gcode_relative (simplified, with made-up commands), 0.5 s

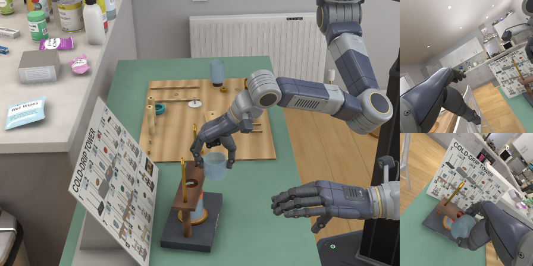R 542 -346 210, -1 0 -100, 34 -94 0, 52, tips 15 12 124, 24 79 126, 6 79 125, -10 43 56, -22 42 51. L 712 -65 289, 26 -68 -69, -43 56 -71, 96, tips 15 12 123, 21 -106 124, 4 -106 125, -13 -107 122, -28 -104 102. Base. Camera 1501 203 1013, -72 -44 -54, -50 86 -3

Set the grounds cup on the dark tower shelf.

T1 G91 G1 X19.7 Y-54.4 Z-14.7 A0.0 B0.0 C0.0 S37.1
T2 G91 G1 X-0.1 Y-0.8 Z0.0
